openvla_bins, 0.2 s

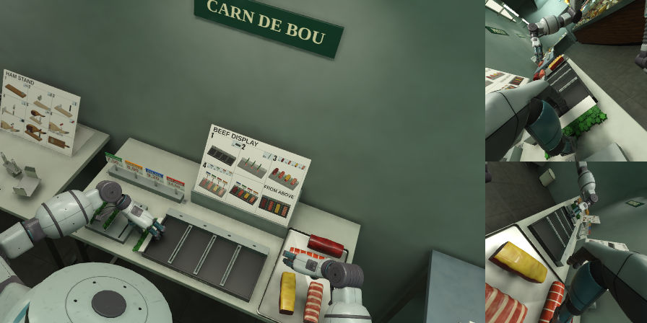R 227 386 1501, 10 23 97, -92 -35 17, 119, tips 21 -14 152, 30 130 154, 6 130 155. L -379 289 1650, 9 61 78, -93 -22 28, 60, tips 21 -18 153, 30 -98 154, 6 -98 155. Base. Camera 1492, 11 -66 -75

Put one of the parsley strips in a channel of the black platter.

128 128 128 128 128 128 255 128 128 128 128 128 128 128 128 128 129 129 128 125 132 124 88 128 123 128 128 133 128 128 132 128 128 128 128
